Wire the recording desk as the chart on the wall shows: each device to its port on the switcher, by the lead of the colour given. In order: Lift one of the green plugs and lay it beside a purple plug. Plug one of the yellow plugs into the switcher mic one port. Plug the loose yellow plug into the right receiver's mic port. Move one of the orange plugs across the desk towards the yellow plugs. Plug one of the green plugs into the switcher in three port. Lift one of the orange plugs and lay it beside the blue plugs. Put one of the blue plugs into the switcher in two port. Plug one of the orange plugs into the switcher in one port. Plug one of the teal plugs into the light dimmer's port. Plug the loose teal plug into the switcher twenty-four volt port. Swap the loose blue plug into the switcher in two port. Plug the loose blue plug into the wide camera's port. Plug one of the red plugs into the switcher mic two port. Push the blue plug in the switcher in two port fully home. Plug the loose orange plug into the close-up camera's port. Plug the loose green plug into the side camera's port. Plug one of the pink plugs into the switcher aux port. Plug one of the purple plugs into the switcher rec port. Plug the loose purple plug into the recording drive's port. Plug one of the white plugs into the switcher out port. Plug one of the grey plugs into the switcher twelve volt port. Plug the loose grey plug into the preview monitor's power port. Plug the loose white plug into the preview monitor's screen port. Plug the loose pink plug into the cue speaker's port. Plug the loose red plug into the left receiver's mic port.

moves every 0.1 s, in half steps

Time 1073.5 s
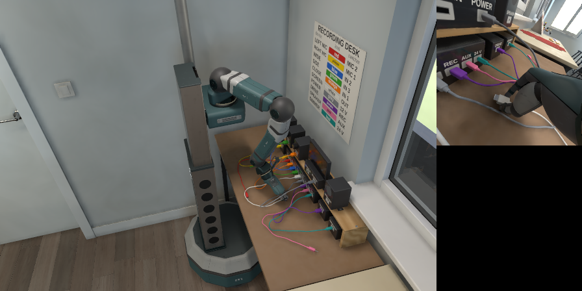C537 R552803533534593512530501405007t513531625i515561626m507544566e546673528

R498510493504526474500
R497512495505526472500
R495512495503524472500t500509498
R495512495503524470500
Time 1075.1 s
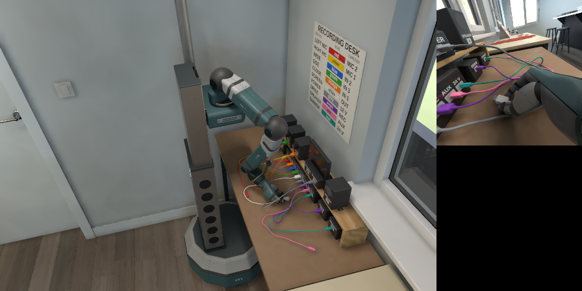C537 R552804531579561494492500400007t517530625i516560625m507544566e540697530

Rm500501498
Rm500500497
Rm500500498
R500506498500500500500
hold
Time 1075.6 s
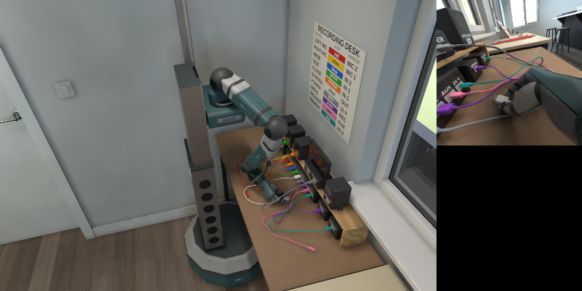C537 R552804531579561493492500400007t517531625i516559625m507544564e540697530

hold
R498486500
R498468501
R501452504499498504500t500519494i502484494m500501499
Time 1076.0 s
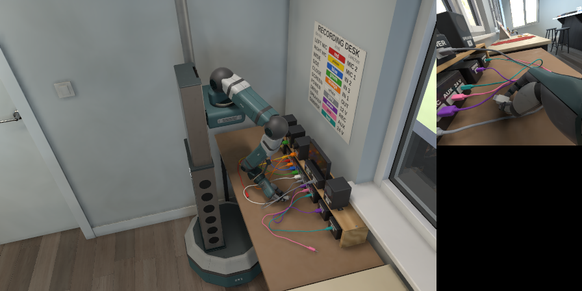C537 R552801531578562493492500400006t516531625i516560626m507544564e541695529

R502448509500494508500t500513497i501489497
R505446512500492510500t500511497i501491497
R505448514500490510500t501513496i502488496
R507448514500490510500t501512497i502489497
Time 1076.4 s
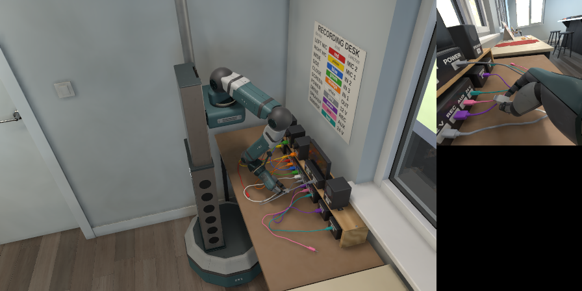C537 R552790533574567497497500400007t515532625i515561626m507545563e544683528

R509448514500490510500t501514496i502487496
R511450515500490508500t501511497i501489497
R511452513500490508500
R513454513500490508500t501512497i502488497
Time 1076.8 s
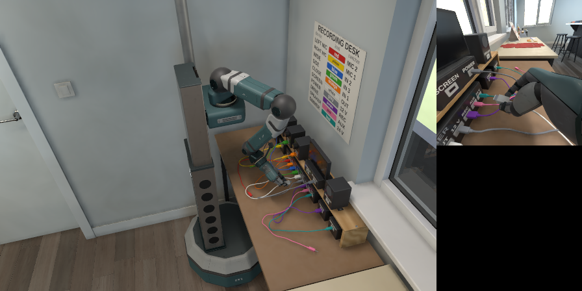C537 R554779536569572502504500400007t515532625i515562626m507545563e548669529

R514458511500490508500t501511497i502489496
R514462511501492506500
R512468509499492504500
R507482506
